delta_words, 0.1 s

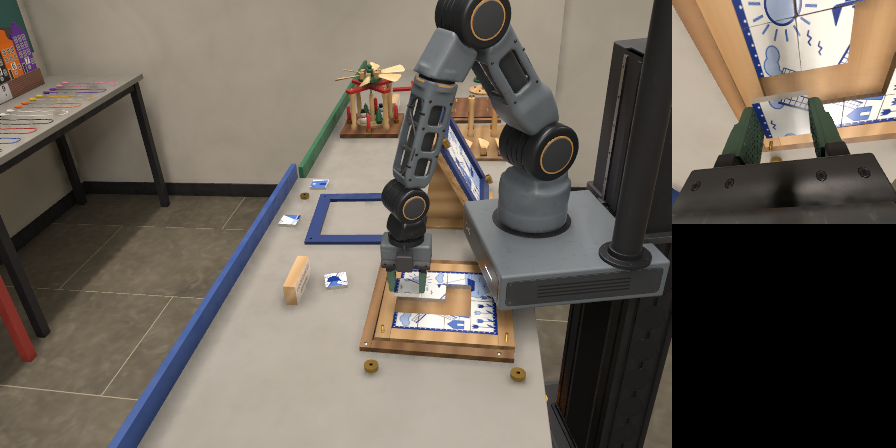R 83 701 960, 0 100 0, 98 0 -20, 49. Base. Camera 775, -4 50 87, 100 9 0

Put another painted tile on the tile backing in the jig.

R right 0 tipaway 0 close 6 B500500500
